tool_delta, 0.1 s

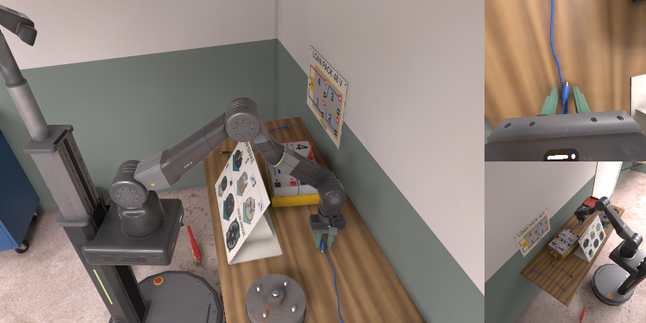R 223 986 793, -5 100 -7, -100 -5 -4, 30. Base. Camera 1013, -4 61 79, 100 6 0

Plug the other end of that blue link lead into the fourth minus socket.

R498500504 B500500500
